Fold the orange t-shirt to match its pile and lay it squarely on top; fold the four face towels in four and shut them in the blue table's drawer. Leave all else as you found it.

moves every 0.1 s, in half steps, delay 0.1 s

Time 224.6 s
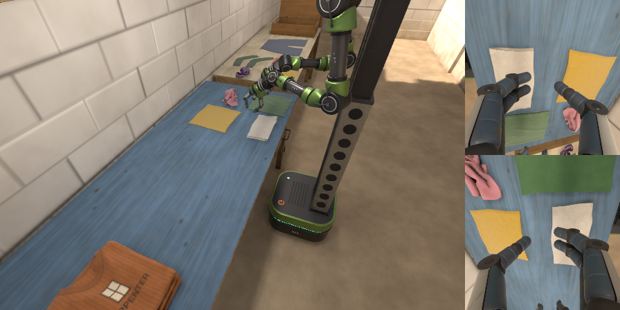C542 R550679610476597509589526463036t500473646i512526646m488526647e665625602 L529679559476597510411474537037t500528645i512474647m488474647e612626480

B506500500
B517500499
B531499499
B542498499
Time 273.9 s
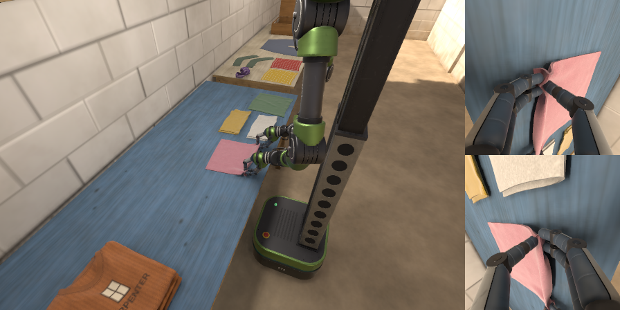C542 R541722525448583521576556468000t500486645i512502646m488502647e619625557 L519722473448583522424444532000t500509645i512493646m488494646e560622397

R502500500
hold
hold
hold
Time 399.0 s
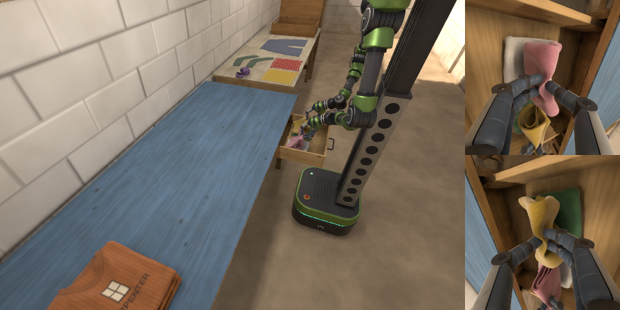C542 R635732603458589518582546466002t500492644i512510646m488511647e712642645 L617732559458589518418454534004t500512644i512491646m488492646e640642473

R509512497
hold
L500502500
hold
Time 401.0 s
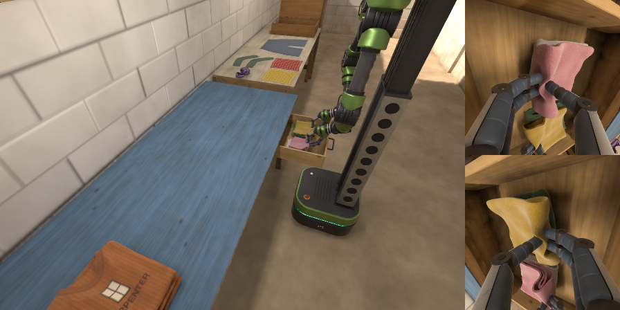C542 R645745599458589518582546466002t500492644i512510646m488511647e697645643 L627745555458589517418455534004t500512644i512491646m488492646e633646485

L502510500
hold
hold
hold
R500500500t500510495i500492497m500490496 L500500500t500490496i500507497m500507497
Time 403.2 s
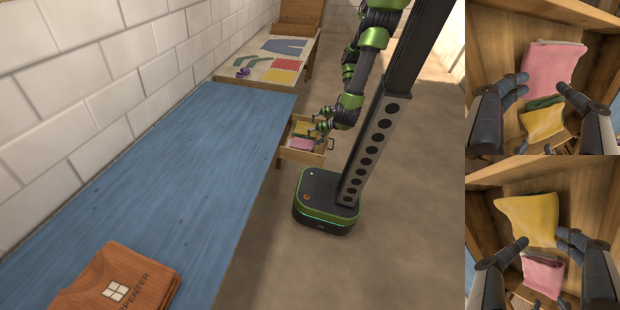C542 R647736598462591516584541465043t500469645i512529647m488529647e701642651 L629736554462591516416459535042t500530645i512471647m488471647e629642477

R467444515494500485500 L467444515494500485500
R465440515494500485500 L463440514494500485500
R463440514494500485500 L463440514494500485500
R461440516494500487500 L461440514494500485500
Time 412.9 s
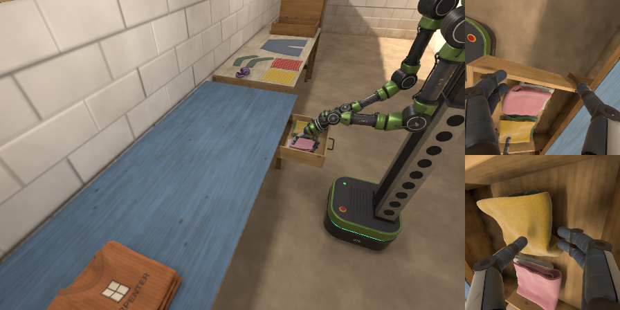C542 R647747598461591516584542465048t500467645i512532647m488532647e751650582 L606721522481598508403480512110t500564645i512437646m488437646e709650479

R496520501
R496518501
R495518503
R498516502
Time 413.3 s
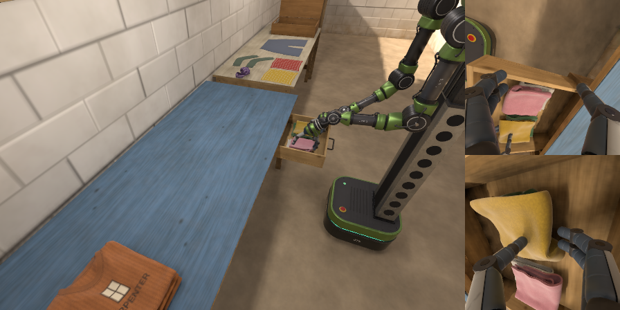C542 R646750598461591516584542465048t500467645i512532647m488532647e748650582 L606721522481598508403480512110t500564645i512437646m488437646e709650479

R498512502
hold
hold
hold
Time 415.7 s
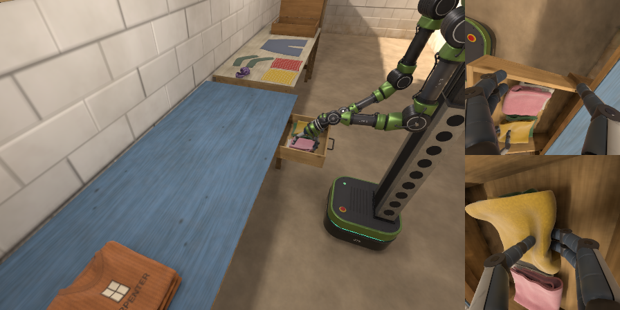C542 R646751598461591516584542465017t500482646i512515647m488517647e746650582 L606721522481598508403480512110t500564645i512437646m488437646e709650479

Rt500507499i500494499m500493499
Rt500507499i500494500m500493499
Rt500502499m500493499
Rt500501499i500494500m500492499
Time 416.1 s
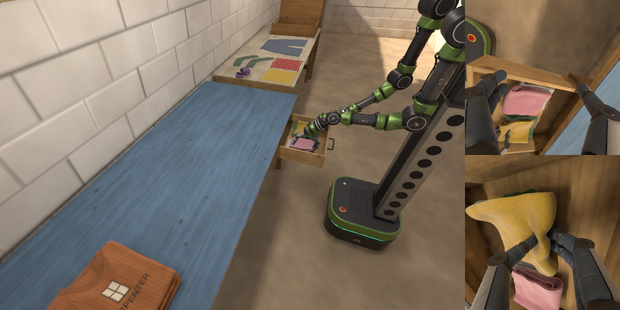C542 R646751598461591516584542465010t500485647i512511647m488514648e746650582 L606721522481598508403480512110t500564645i512437646m488437646e709650479

Ri500492499m500491499
Ri500492499m500491499
Ri500492499m500491498
Ri500496498m500495497
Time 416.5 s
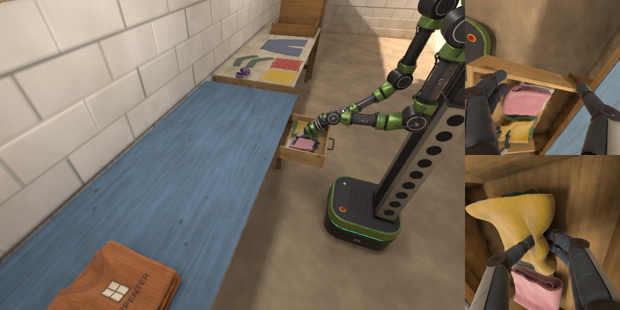C542 R646751598461591516584542465010t500481647i512506648m488509649e746650582 L606721522481598508403480512110t500564645i512437646m488437646e709650479

Rt500512496i500492496m500490496
Rt500519492i500488493m500486493
Rt500522490i500484492m500482491
Rt500521491m500483492
hold
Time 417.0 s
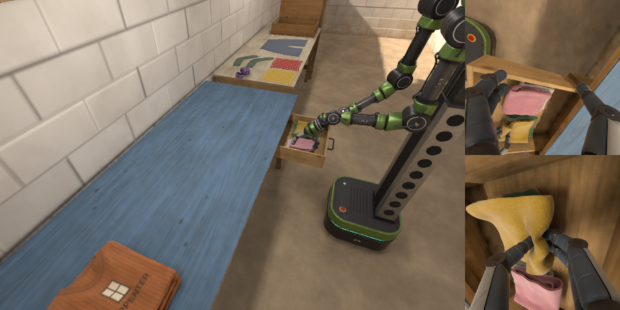C542 R646751598461591516584542465006t500483646i512504647m488507647e746650582 L606721522481598508403480512110t500564645i512437646m488437646e709650479

hold
R500486500
R498472502
R493460503
R489456504502500500500
R487454504
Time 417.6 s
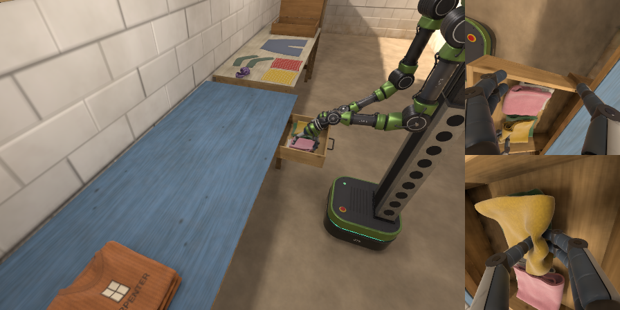C542 R645747599461591516584542465006t500483646i512504647m488507647e750650582 L606721522481598508403480512110t500564645i512437646m488437646e709650479

R485452506
R481450507
R478448509
R474448510
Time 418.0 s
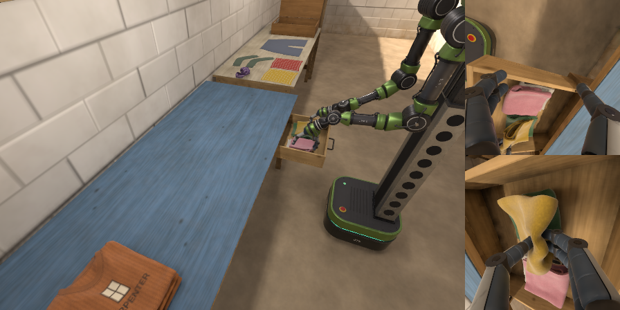C542 R642738600461591517584542466006t500483646i512504647m488507647e753650582 L606721522481598508403480512110t500564645i512437646m488437646e709650479

R470446511
R468446513
R467448515
R470452513
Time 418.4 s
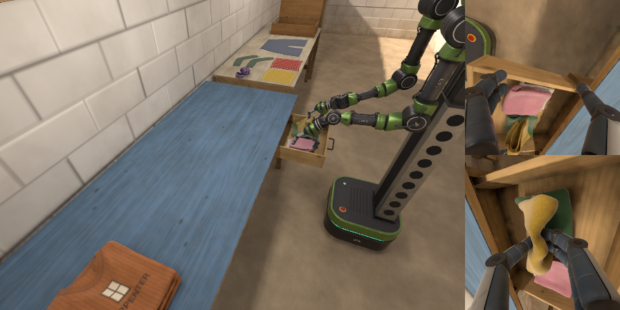C542 R637729602461591517584542466006t500483646i512504647m488507647e752650582 L606721522481598508403480512110t500564645i512437646m488437646e709650479

R470452513
R470454513
R470456513
R468458513500500502500
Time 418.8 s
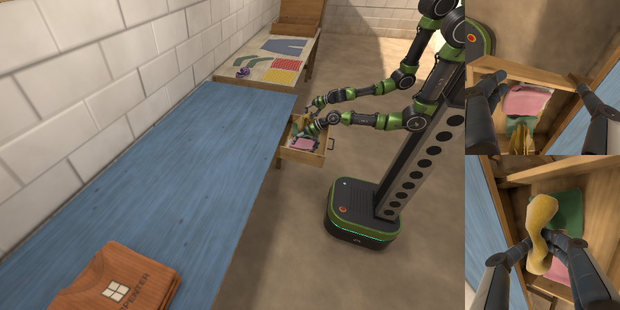C542 R632720604461591517584542466006t500483646i512504647m488507647e749650582 L606721522481598508403480512110t500564645i512437646m488437646e709650479

R468458513
R468458513502500502500
R470462513502500502500
R478474509
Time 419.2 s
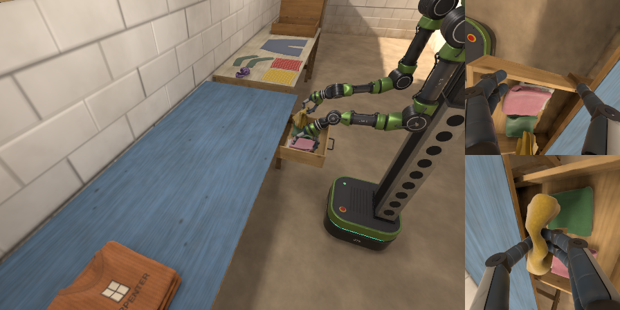C542 R626713606460590517583543466006t500483646i512504647m488507647e746650583 L606721522481598508403480512110t500564645i512437646m488437646e709650479

R489488504
hold
hold
hold
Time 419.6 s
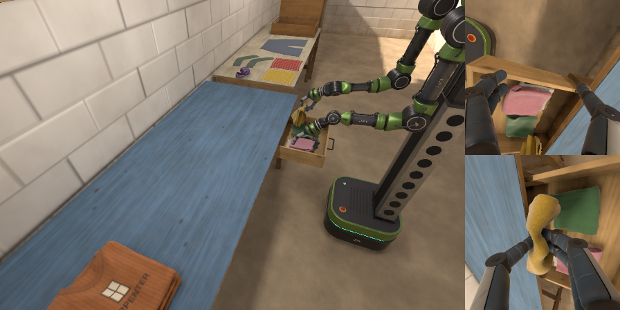C542 R623710607460590517583544466006t500483646i512504647m488507647e744650583 L606721522481598508403480512110t500564645i512437646m488437646e709650479

hold
hold
hold
hold
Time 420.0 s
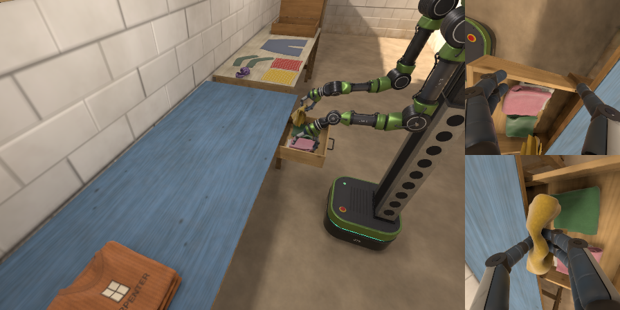C542 R623710607460590517583544466006t500483646i512504647m488507647e744650583 L606721522481598508403480512110t500564645i512437646m488437646e709650479

hold
hold
hold
hold
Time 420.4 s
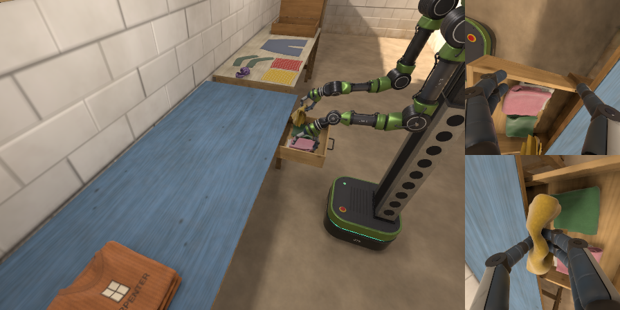C542 R623710607460590517583544466006t500483646i512504647m488507647e744650583 L606721522481598508403480512110t500564645i512437646m488437646e709650479

hold
hold
hold
hold
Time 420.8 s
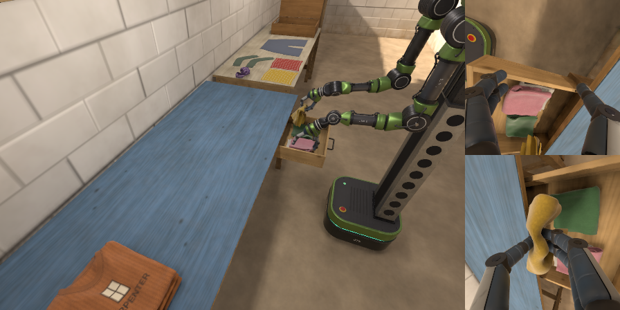C542 R623710607460590517583544466006t500483646i512504647m488507647e744650583 L606721522481598508403480512110t500564645i512437646m488437646e709650479

hold
hold
hold
hold
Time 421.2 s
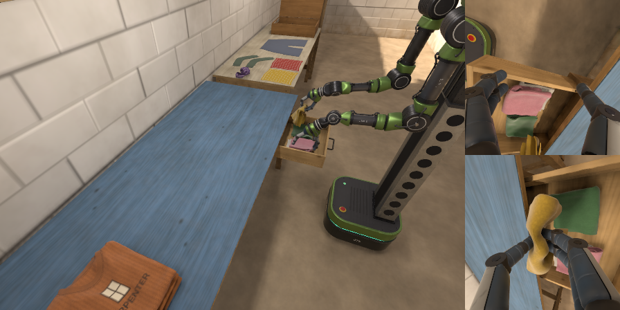C542 R623710607460590517583544466006t500483646i512504647m488507647e744650583 L606721522481598508403480512110t500564645i512437646m488437646e709650479

hold
hold
hold
hold
R497504495500514500500
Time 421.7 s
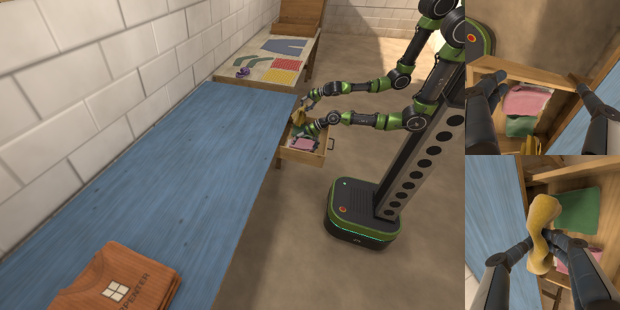C542 R623710607460590517583544466006t500483646i512504647m488507647e744650583 L606721522481598508403480512110t500564645i512437646m488437646e709650479

R489504492498528498500
R485506490498538498500
R484506487498540498500
R486508488498540498500
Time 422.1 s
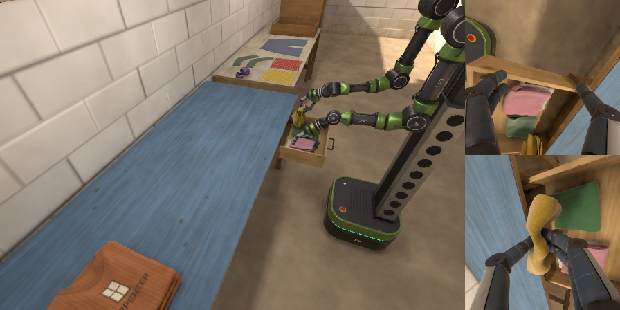C542 R622711606464591522577542453006t500483646i512504647m488507647e739650583 L606721522481598508403480512110t500564645i512437646m488437646e709650479

R486508488498538498500
R487508490498536498500
R489508490498534498500
R491510491498534498500
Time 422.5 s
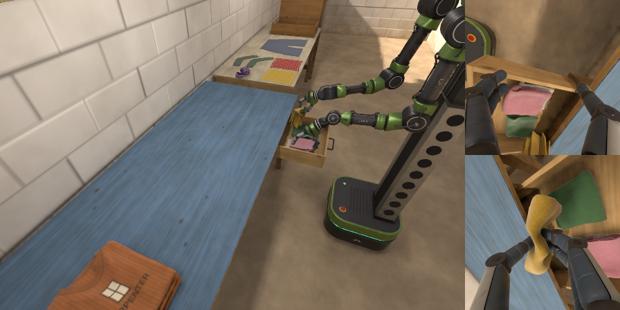C542 R619713605471591528566541436006t500483646i512504647m488507647e730648581 L606721522481598508403480512110t500564645i512437646m488437646e709650479

R491512491498532498500
R493514491498528498500
R493514493498526498500
R495514495498524500500
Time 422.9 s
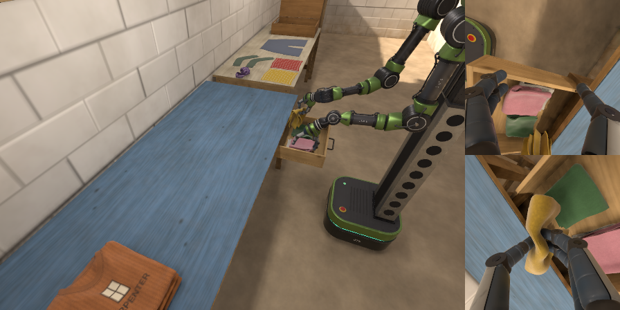C542 R618714603477592532553540425005t500483646i512504647m488507647e721646580 L606721522481598508403480512110t500564645i512437646m488437646e709650479

R495514493498522500500
R497516495498518500500
R497514495498516500500
R498516498498514500500
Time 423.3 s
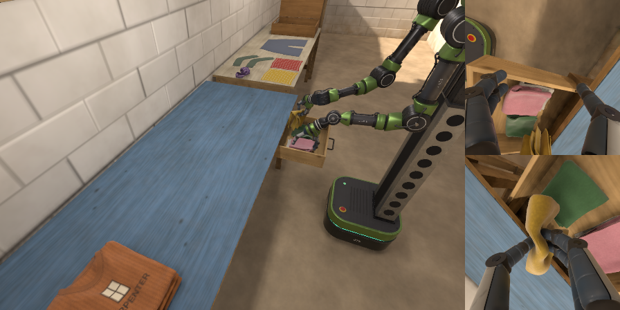C542 R617717602482592534544538419005t500483646i512504647m488507647e715644578 L606721522481598508403480512110t500564645i512437646m488437646e709650479

R498516498500512500500
R502518498500508498500
R502518498500506500500
R504522499
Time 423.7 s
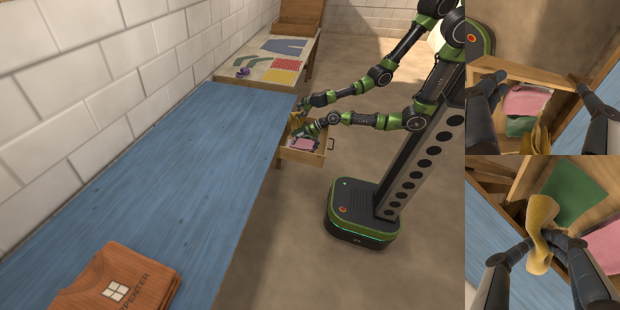C542 R617720602485592535539538416005t500483646i512504647m488507648e711642577 L606721522481598508403480512110t500564645i512437646m488437646e709650479

R504526499500504500500
R504528499500504500500
R504528499500504500500
R506526499
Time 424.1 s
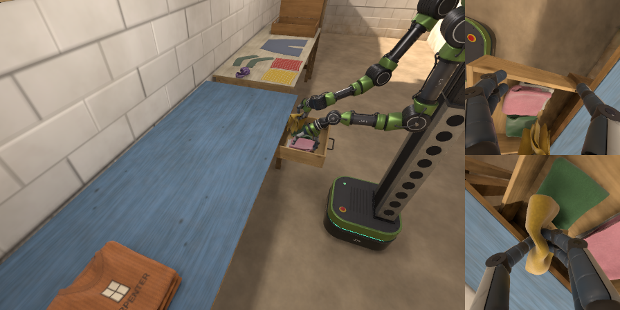C542 R617724602485593535537538415005t500483646i512504647m488507648e708641577 L606721522481598508403480512110t500564645i512437646m488437646e709650479

R507524497
R509520497500502500500
R510518498
R510514500
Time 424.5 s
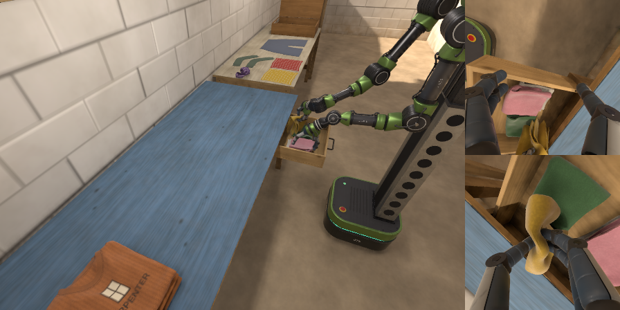C542 R618728602486593535536538415005t500483646i512504647m488507648e706640576 L606721522481598508403480512110t500564645i512437646m488437646e709650479

R510512500
R512510500
R514510500
R516510501
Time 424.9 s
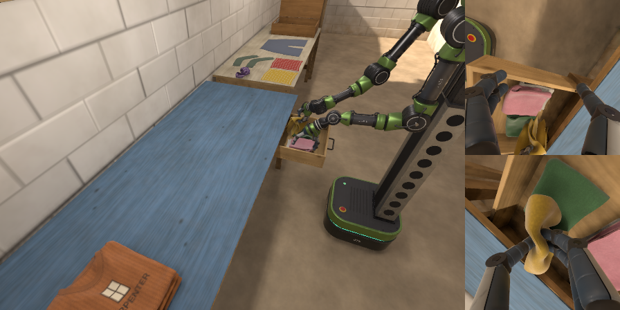C542 R620730602486593535536538415005t500483646i512504647m488507648e707640577 L606721522481598508403480512110t500564645i512437646m488437646e709650479

R518508501500498502500
R518508501
R520508501
R522508503502498500500
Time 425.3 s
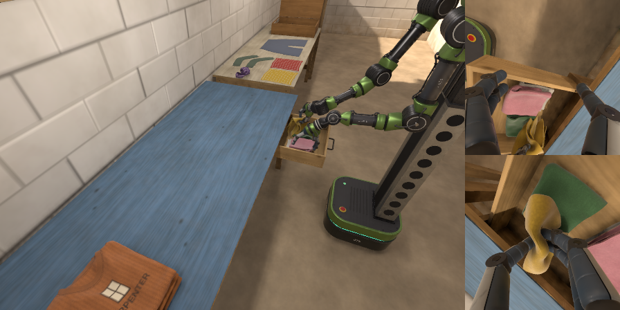C542 R622731602485593535536538415005t500483646i512504647m488507647e710642577 L606721522481598508403480512110t500564645i512437646m488437646e709650479

R524506504
R524506502502496500500
R526506502
R526504502500496500500
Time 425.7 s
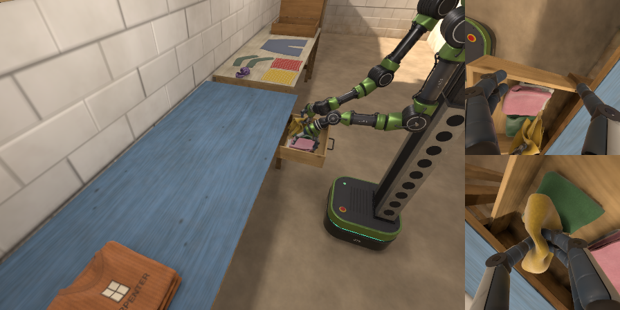C542 R626732602484592536538539416005t500483646i512504647m488507647e715644578 L606721522481598508403480512110t500564645i512437646m488437646e709650479

R528504504500496500500
R528502504500496502500
R528502504502496502500
R522502503
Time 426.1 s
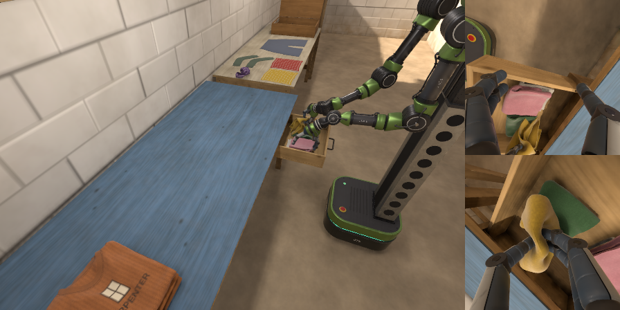C542 R630733603483592535540539417005t500483646i512504647m488507647e722646579 L606721522481598508403480512110t500564645i512437646m488437646e709650479

R512502502502498500500
hold
hold
hold
